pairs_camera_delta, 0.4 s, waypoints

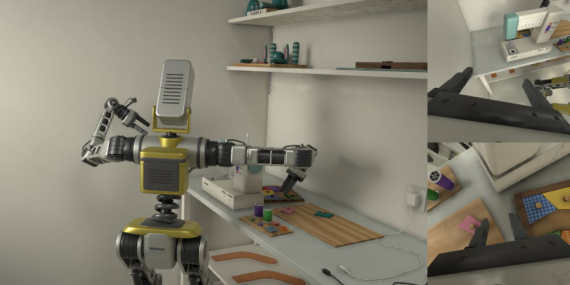R 328 221 2064, -54 84 8, -14 -18 97, 44. L -344 -71 2266, 79 55 27, 4 39 -92, 110. Base. Camera 646, 3 -98 -17

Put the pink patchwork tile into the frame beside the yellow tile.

R: position x=+22 y=+30 z=-76 rotation rx=+0.7 ry=-5.5 rz=-3.2 | L: position x=+0 y=+0 z=+0 rotation rx=+0.0 ry=+0.0 rz=+0.0 | base forward=+0 left=+0 turn_left=+0.0
